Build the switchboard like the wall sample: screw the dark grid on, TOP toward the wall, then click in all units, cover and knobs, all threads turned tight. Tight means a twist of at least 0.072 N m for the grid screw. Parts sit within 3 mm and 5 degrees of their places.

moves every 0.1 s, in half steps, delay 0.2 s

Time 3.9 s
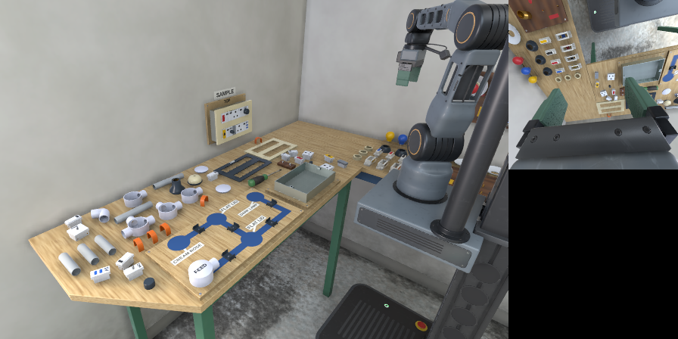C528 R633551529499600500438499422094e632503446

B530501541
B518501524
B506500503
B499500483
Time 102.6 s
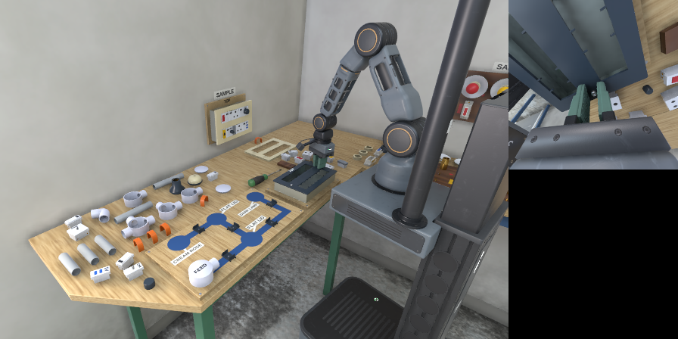C528 R572639534500600501431499573016e596513503

R500500500502396498500
R500500500502394498500
R500500500500394498500
R500500500500394498500
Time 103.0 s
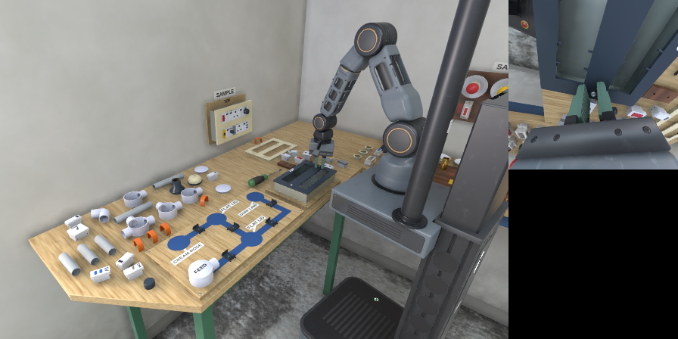C528 R572639534500600501400500501016e596513503

R500500500500394500500
R500500500500394500500
R500500502502394498500
R500500500502394498500
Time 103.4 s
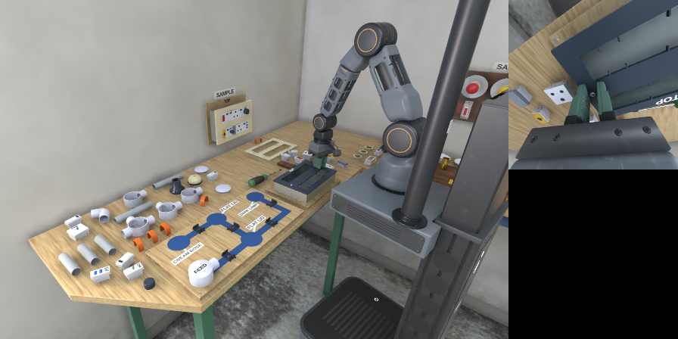C528 R572639534499600501424500435016e596513503

R500500500500396498500
R500500500500396498500
R500500500500394500500
R500500500500394500500
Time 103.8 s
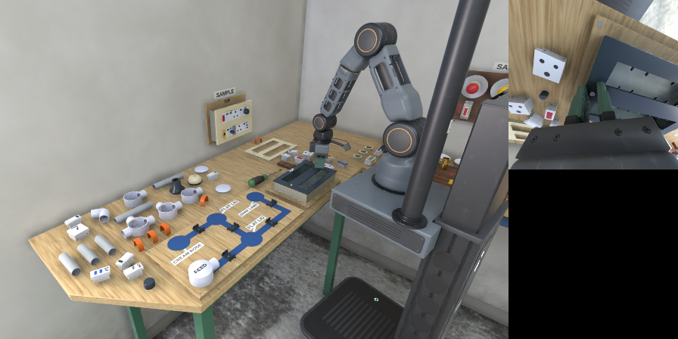C528 R572639534500600501494501400016e596513503

R500498500502394498500
R500500500502394498500
R500500500500402500484
R502500500500432500500
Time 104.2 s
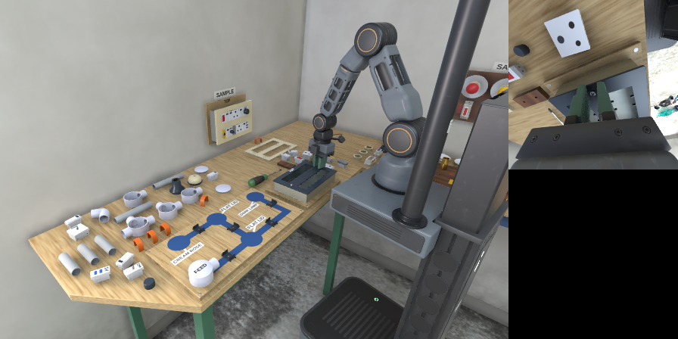C528 R571639534500600501575501434016e596513503

R500500500502466500500
R500500500500488500500
hold
R500500500500500500500
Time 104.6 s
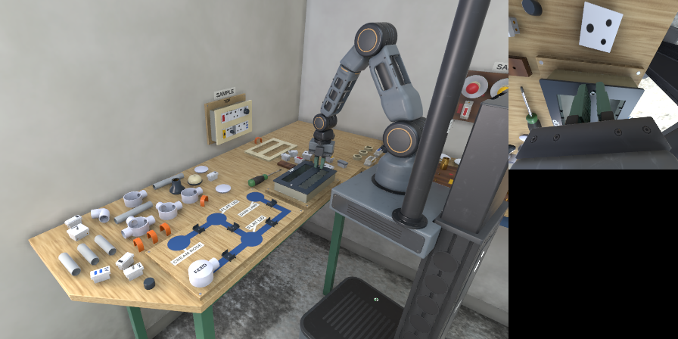C528 R572639534499600501593501463009e596513503

hold
hold
hold
R500500500500542500500
R500500500500584500500
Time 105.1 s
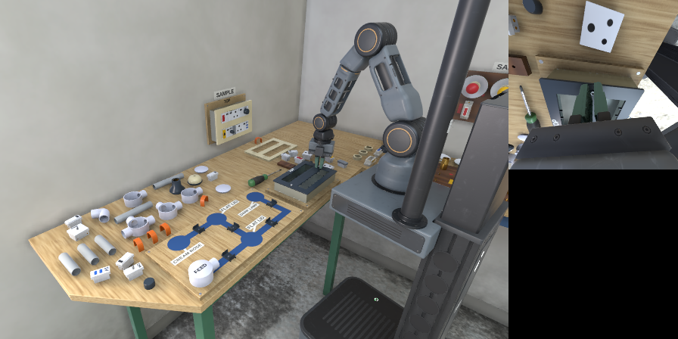C528 R572639534499600501593501463008e596513503

R502500500500598502500
R502500500498600502500
R502500500498600502500
R502500500498600500500
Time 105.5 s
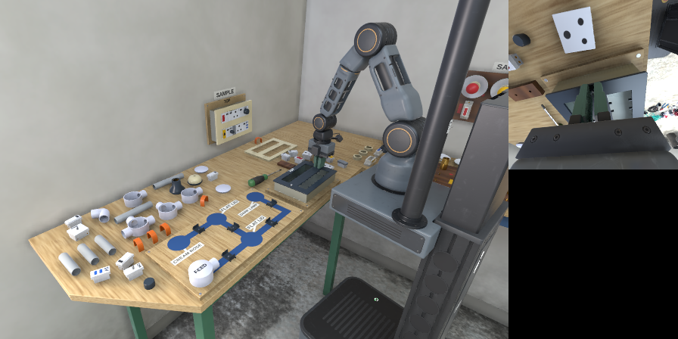C528 R571639534499600501563501423008e596513503

R502500498498600500500
R502500498498600502500
R502500498498600502500
R502500498498600500500
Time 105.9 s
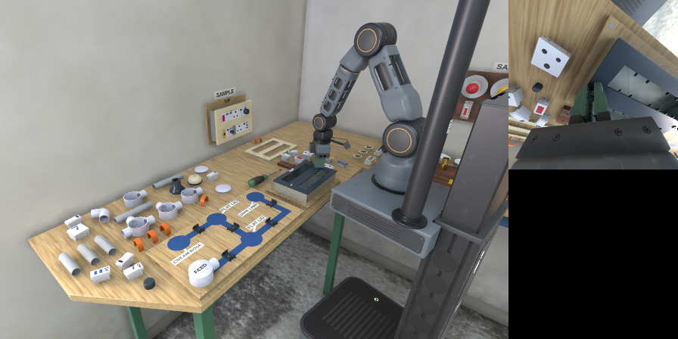C528 R571639534499600501483501402008e596513503

R502500496498600500500
R502498496498600502500
R502498496498600502500
R502498496498600502500
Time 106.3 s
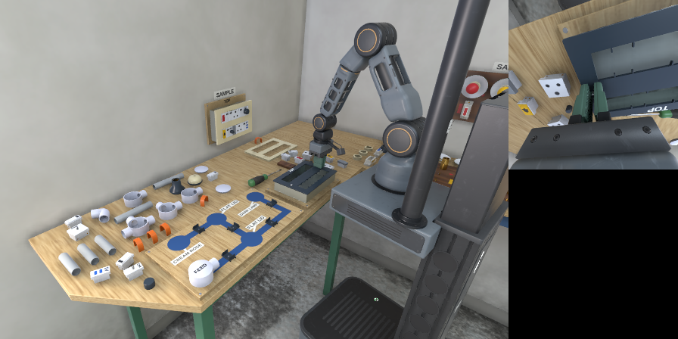C528 R571639534499600502419500441008e596513503

R500498496498600502500
R500498496498600502500
R500498496498600502500
R500500496498598502500
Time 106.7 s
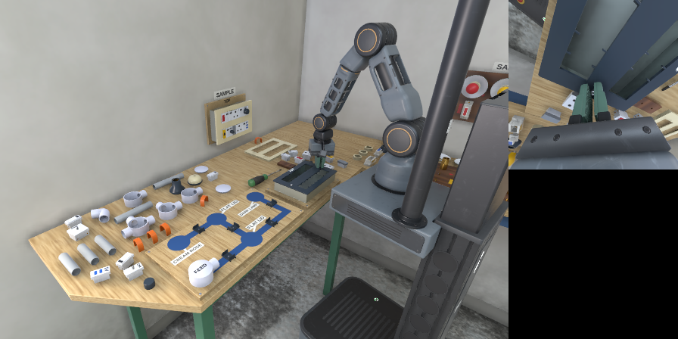C528 R572639534500600501401499514008e596513504

R500500496498588502500
R498500496498576502500
R498500496500566502500
R498500496500558500500
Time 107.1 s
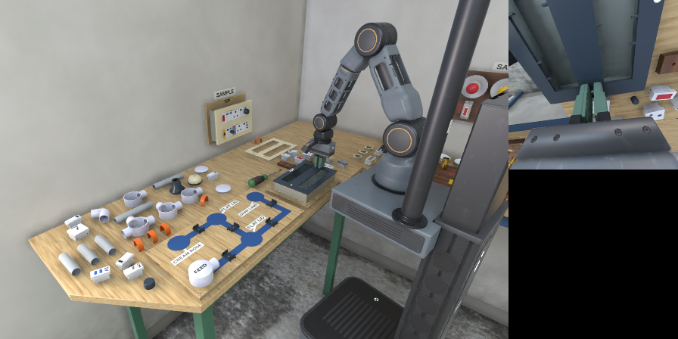C528 R572639534499600501433499575007e596513504

R498500496498548500500
R498500496498538502500
R498500498500528502500
R498500498500520500500
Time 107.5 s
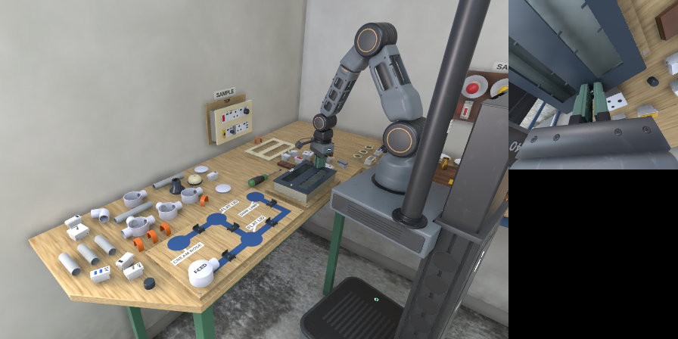C528 R572639534500600501465499594007e596513503

R498500498500512500500
hold
hold
R500500500
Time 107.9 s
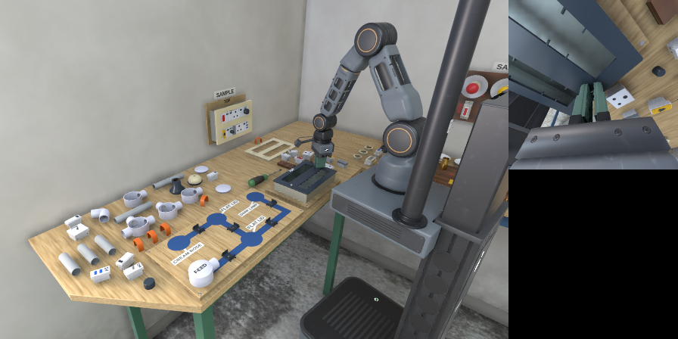C528 R572639534500600501481499598007e596513503

hold
hold
hold
R500500500500500500517
hold
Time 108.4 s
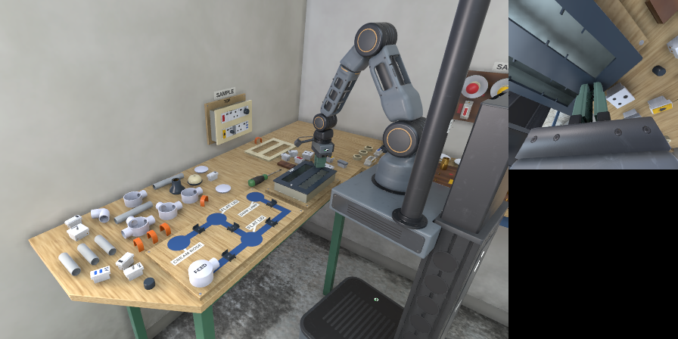C528 R572639534500600501481499598007e596513504

hold
hold
hold
hold
hold
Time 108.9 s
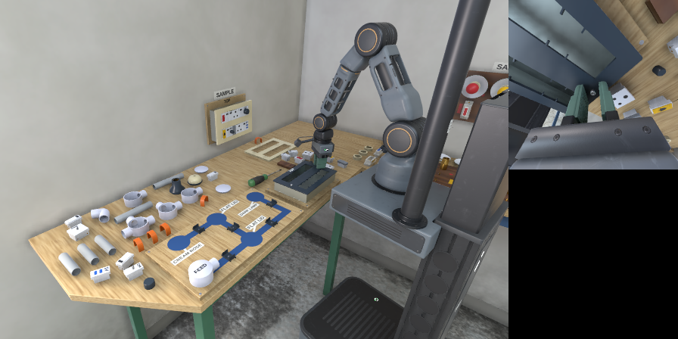C528 R572639534500600501481499598024e596513504

hold
R498484498
R500468502500500500529
R512466522500496500500
R524474550500492500500
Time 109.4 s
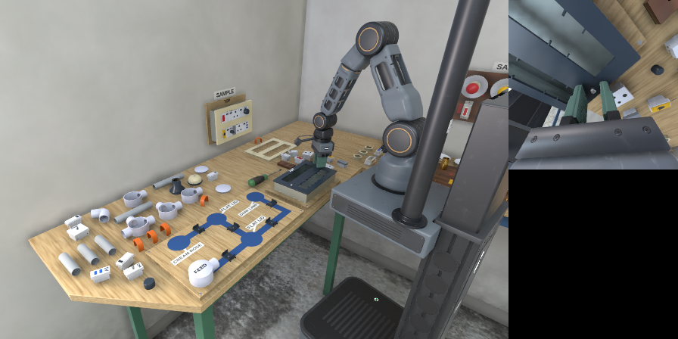C528 R572635534500600501481499598024e598511501

R534486576500484500500
R542496590498476500500
R546500594498472498500
R546500596500470498500
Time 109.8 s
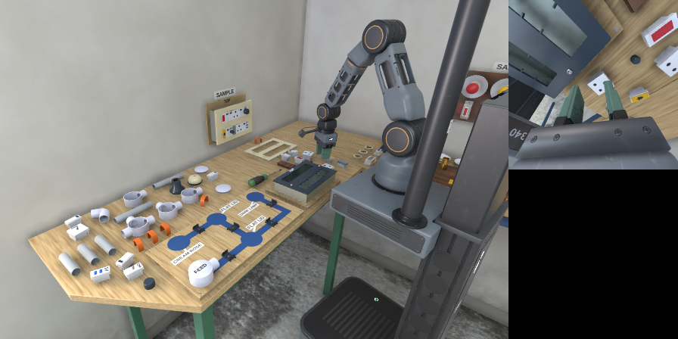C528 R578632547499600501472499596040e602511504

R546500596502472498500
R544506590500476498500
R532524568500484500500
R520540544502492500500
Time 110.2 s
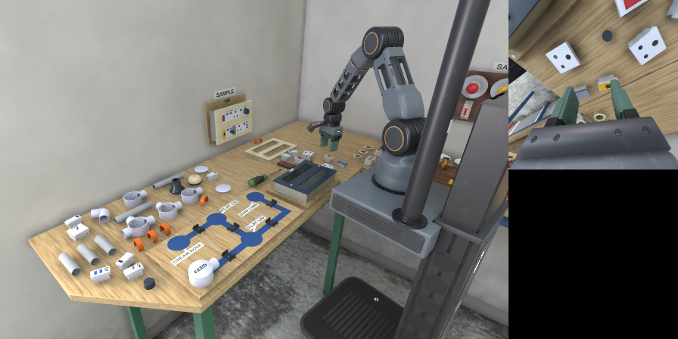C528 R589632570500600499450500587053e607518517

R508540520
R502532506
R500518500
hold
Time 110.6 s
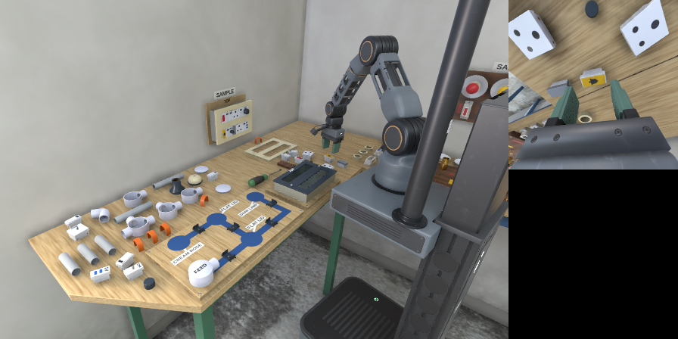C528 R592640576500600500447500585053e607524524

hold
R498510498500496500500
R498522500500492500500
R500528500
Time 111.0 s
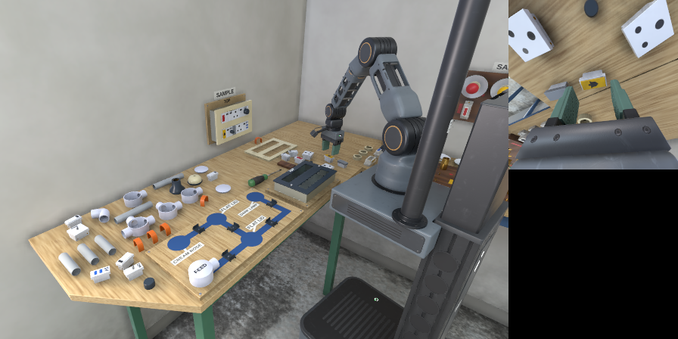C528 R592642576500600500446500584053e607525525

R500528500500498500500
R500520500
R500510500
R500504500
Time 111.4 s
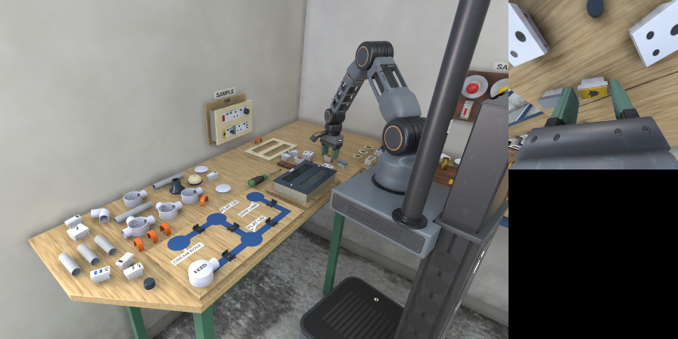C528 R592647576500600500444500583053e606528528

hold
hold
R500500500500500500479
hold
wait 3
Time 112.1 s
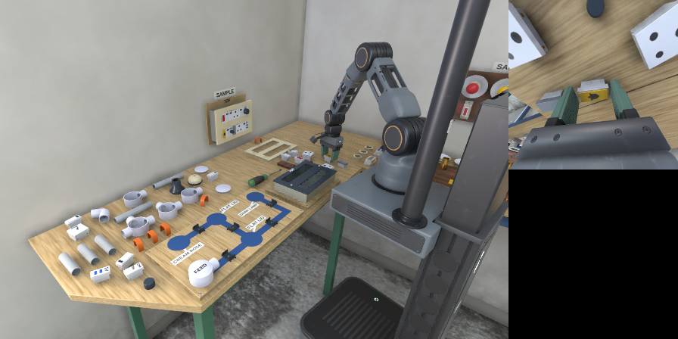C528 R592648576500600500444500583053e606529528

hold
hold
hold
hold
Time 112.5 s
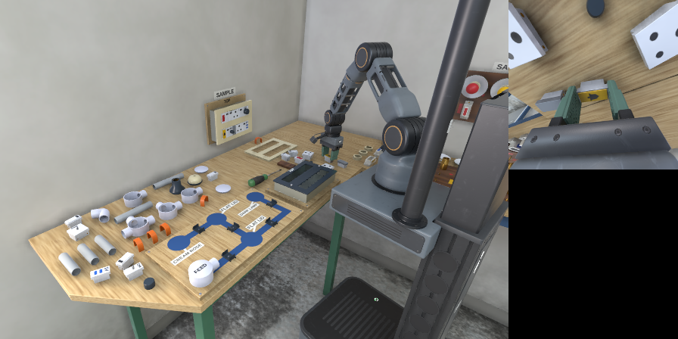C528 R592648576500600500444500583045e606529528

hold
R500482500
R500460500
R498438494
R492426482
R476430450498498500500
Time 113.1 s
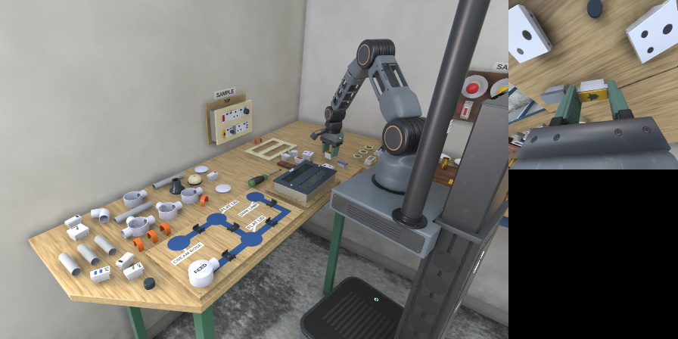C528 R592642576500600500444500583045e606526526

R460444418498496500500
R450468398500492500500
R446488390500488500500
R444498388498488500500
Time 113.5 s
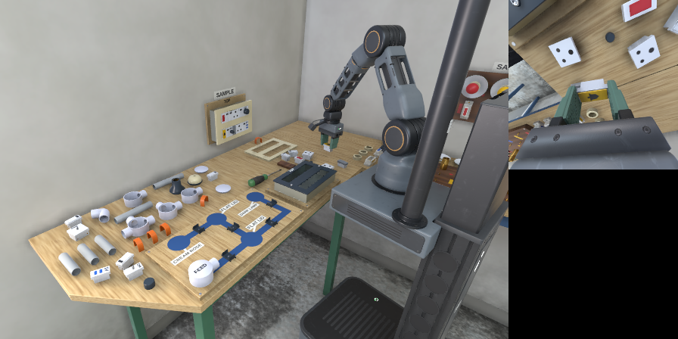C528 R584628559500600501441500581045e606513509

R444502388498488500500
R444502388498486500500
R444502388498484502500
R446502388498486502500
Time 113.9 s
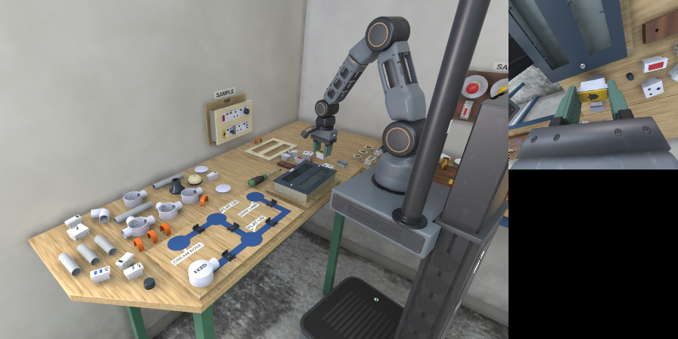C528 R573627538501600500435500576045e603509499

R446502388500486500500
R444500386500486500500
R446500388498488502500
R452502404498492502500
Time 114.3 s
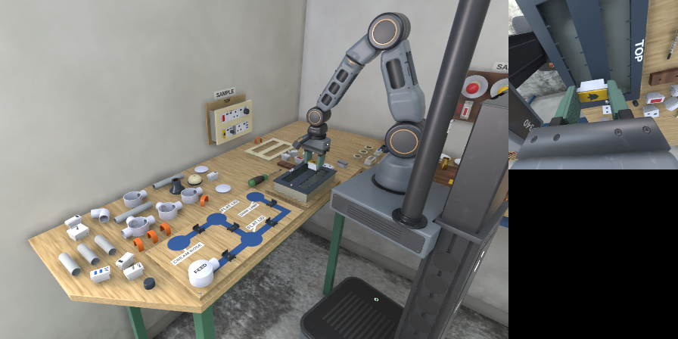C528 R559627510501600501426500567045e599506486

R462506424498494500500
R474514448498496500500
R484520470
R492514488
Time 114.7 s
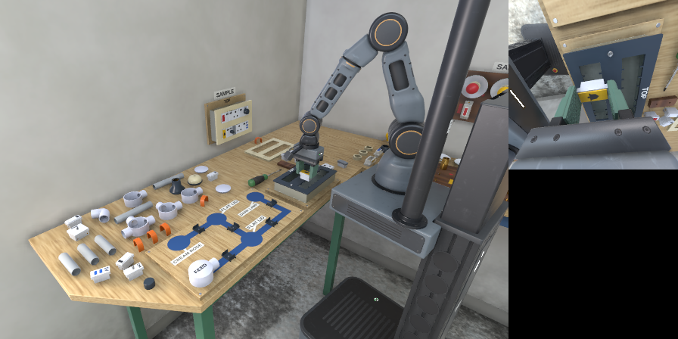C528 R551629494500600500423500563045e594507480

R498506498
hold
R500500500
hold
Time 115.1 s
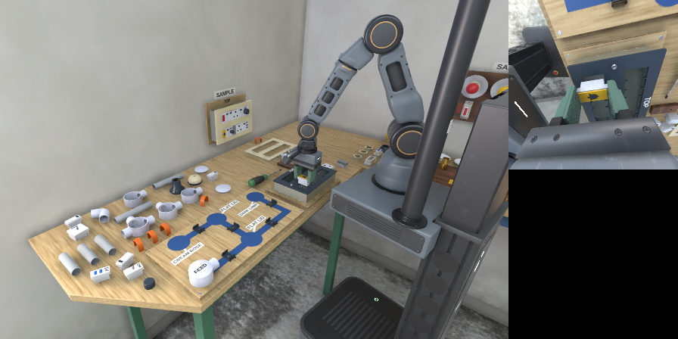C528 R550631492500600500423500563045e592508480

R498508502504498498500
R498516504506498496500
R498518502504500496500
R500516500
R500510500
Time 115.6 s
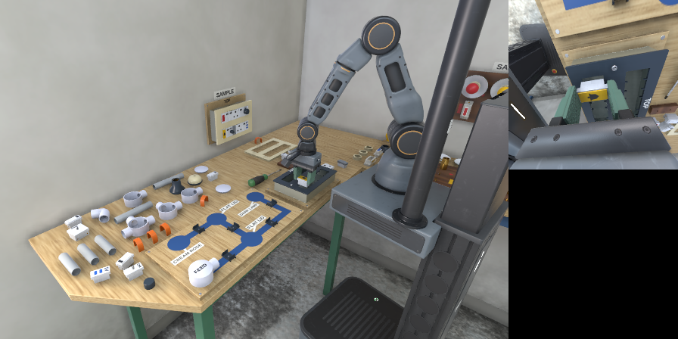C528 R550633492502600503422500563045e589509480

hold
hold
hold
R500510500
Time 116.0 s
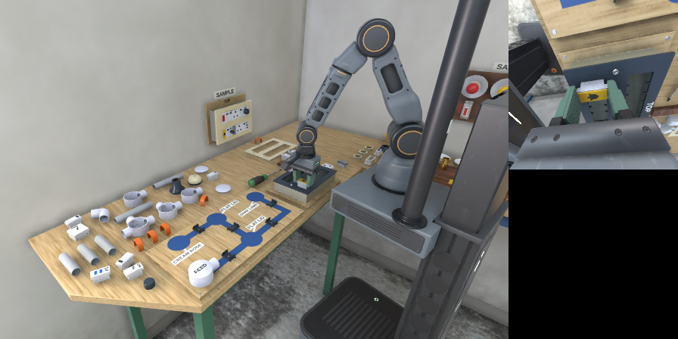C528 R550635492503600503422500563045e587510480

R500522500
R500526500
R500524500
R498524500
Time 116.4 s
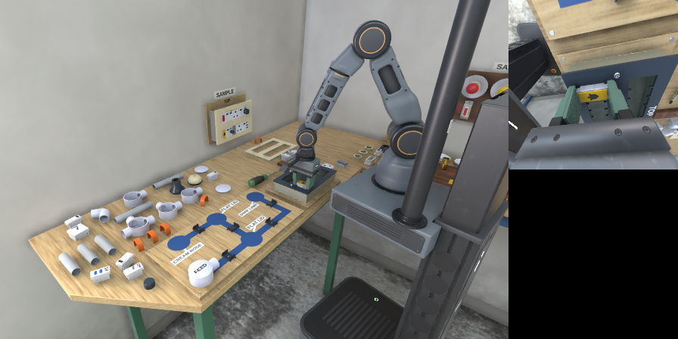C528 R550638493503600503422500563045e584512481

R498530500
R498532500
R498530500
R498520500
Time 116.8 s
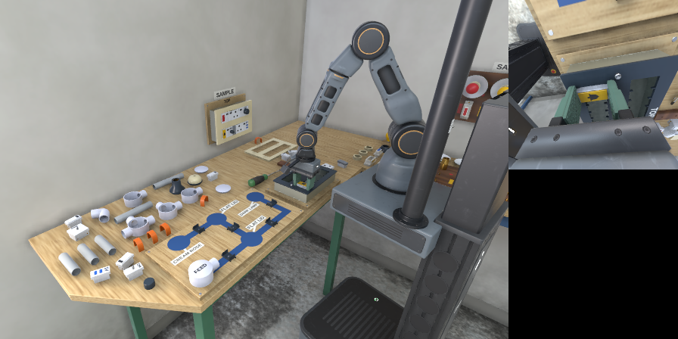C528 R550638493502600503422500563045e584512481

R498510498500500500510
R498504498500500500505
R498498500
hold
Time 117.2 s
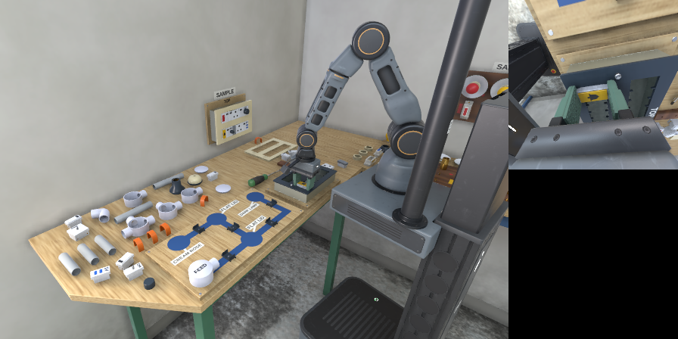C528 R550638493502600503422500563045e584512481

R500498500
hold
hold
hold
hold
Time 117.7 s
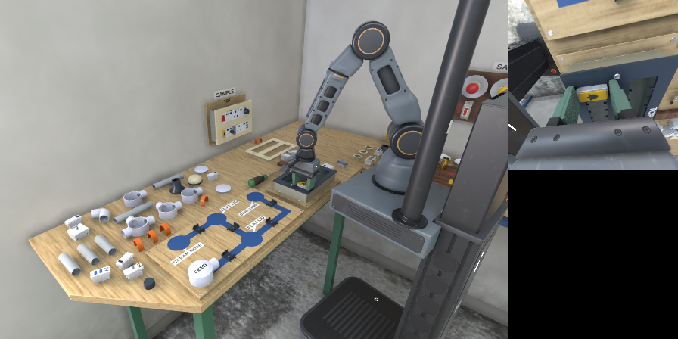C528 R550638493502600503422500563050e585512481

R500480500500496500500
R500462500500490500500
R500460500502468500500
R500468500502448500500
R500474500500452498500
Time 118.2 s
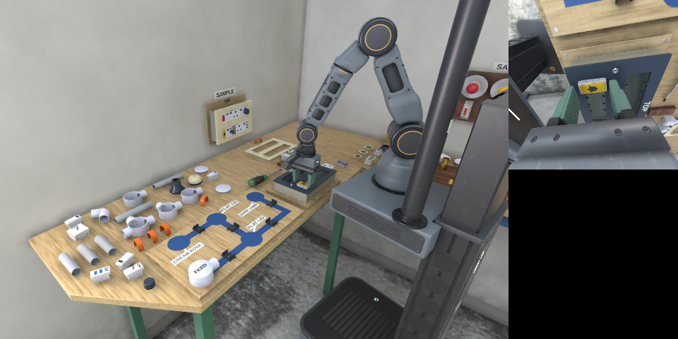C528 R550631493502600504415500553050e590508479

R500480500500466498500
R500490500500482500500
hold
hold
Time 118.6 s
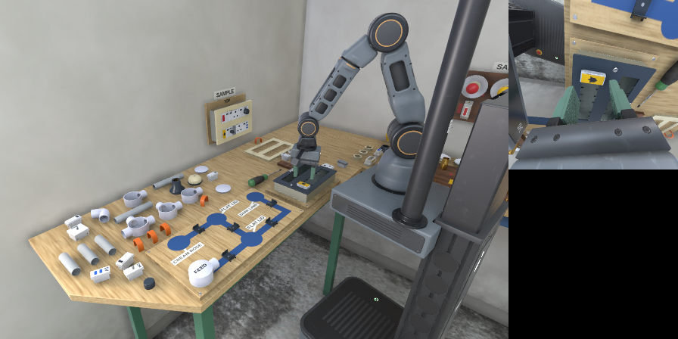C528 R549627492501600504404500528050e595507478

R500500500500500500500 B499500500
B490500497
B475500492
B461500488
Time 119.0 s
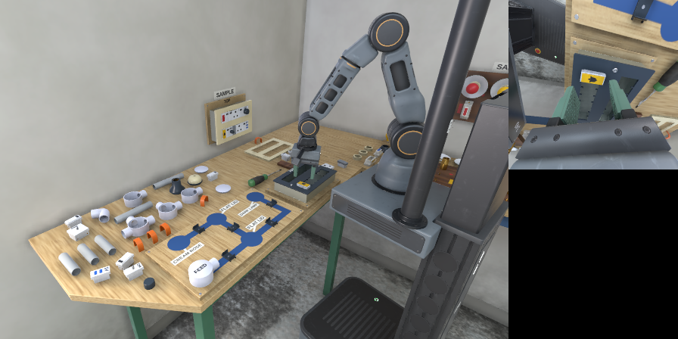C528 R550627492501600504404500528050e596506477

B455501486
B459501486
B470500490
B486500498
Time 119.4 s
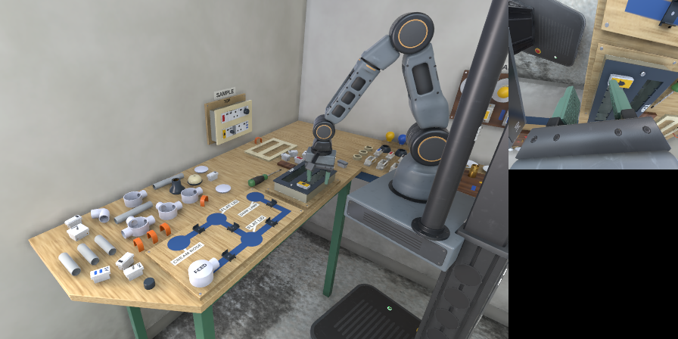C528 R564627481501600505405500532050e608506465

R498502502 B498500504
B504500512
B506500521
B508500531
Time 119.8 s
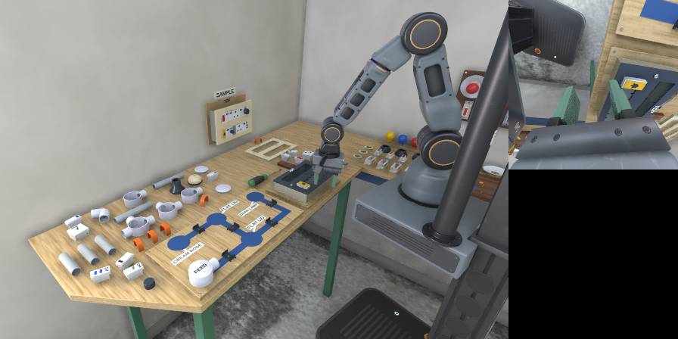C528 R566627479501600504405500532050e610506462

B510500540
B512501548
R500500498 B513501554
B515501560
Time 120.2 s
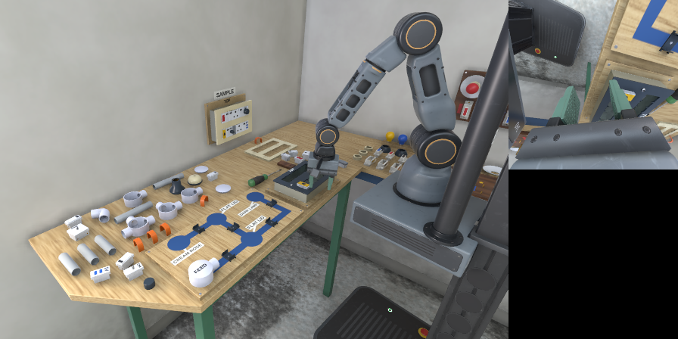C528 R559627471501600504402500520050e605507461

B516501565
B518501570
B519501574
B519502577
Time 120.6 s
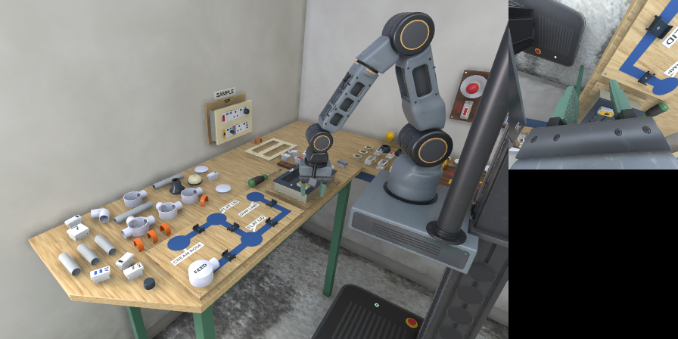C528 R550627458500600505400500500050e597507457

B520502579
B520502579
B520502578
B519502577
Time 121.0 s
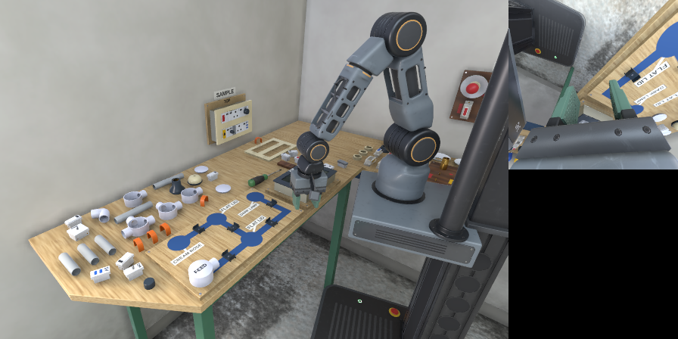C528 R542627440499600504403500475050e589507451

B519502574
B518502571
B517501566
B515501561
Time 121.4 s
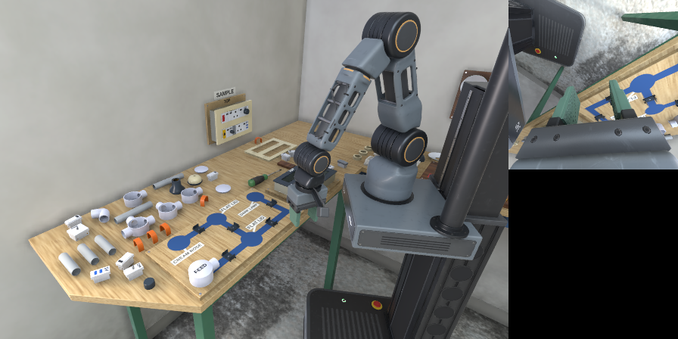C528 R540627424498600504410500456050e583507444

B514501556
B512501550
B510501541
B508501533
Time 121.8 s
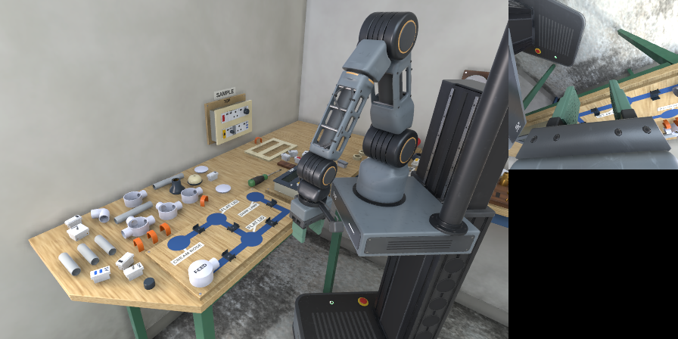C528 R541627407497600504421500439050e579507436

B506501524
B504501515
R498500502 B502501507
B507501503
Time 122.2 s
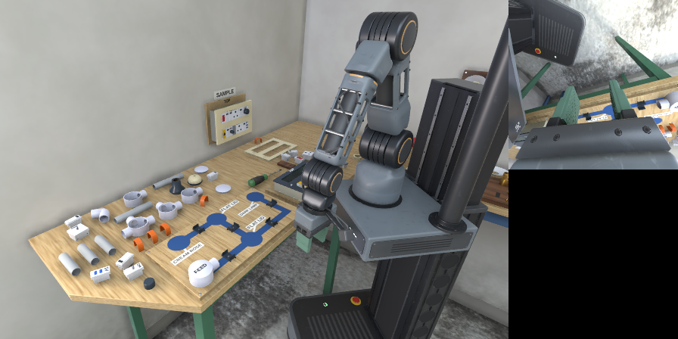C528 R542627401497600503426500433050e577507432

B519501502
B534501502
B546500500
B554500500
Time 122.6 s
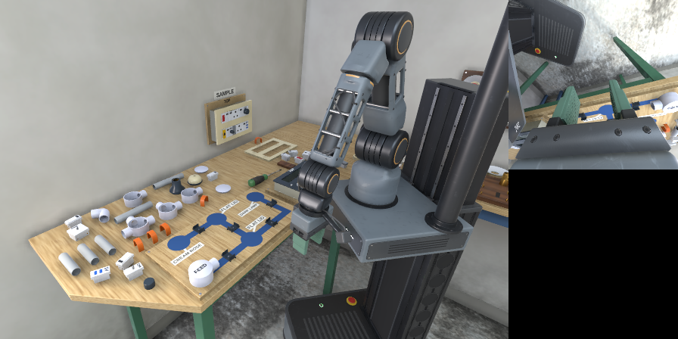C528 R537627399496600503427500431050e574507431

B556500502
B554500503
B548500502
B538500502
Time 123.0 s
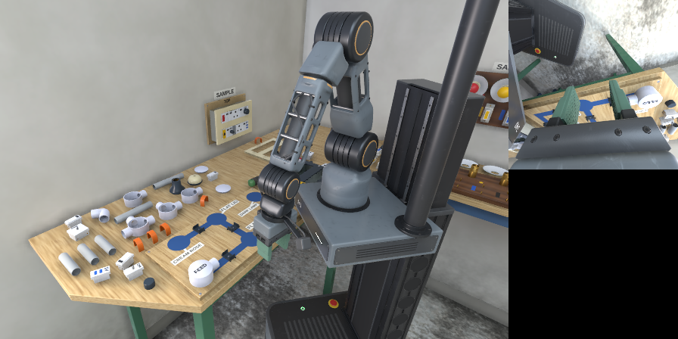C528 R514627394497600503428500431050e552507426

B525500501
hold
B503500494
B505500486
